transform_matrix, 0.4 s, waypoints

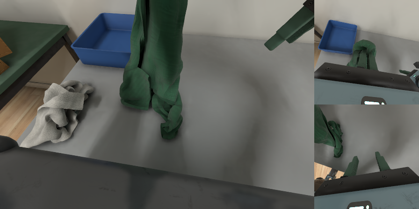R 499 -209 253, 18 12 -98, 56 -83 0, 51. L 548 55 464, 72 -5 -69, -6 -100 1, 5. Base. Head 9 57. Camera 215 11 389, 53 8 -84, 15 -99 0
right matrix: 0.807 0.563 0.177 0.499 0.551 -0.826 0.116 -0.209 0.212 0.005 -0.977 0.253; gripper: 0.051
left matrix: 0.694 -0.059 0.718 0.548 -0.036 -0.998 -0.046 0.055 0.719 0.006 -0.695 0.464; gripper: 0.005
base: 0.000 0.000 0.000
head: 0.150 1.000

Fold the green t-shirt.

right matrix: 0.806 0.564 0.180 0.499 0.551 -0.826 0.120 -0.210 0.216 0.002 -0.976 0.254; gripper: 0.050
left matrix: 0.530 -0.086 0.844 0.567 -0.039 -0.996 -0.077 0.050 0.847 0.008 -0.532 0.523; gripper: 0.003
head: 0.149 0.998
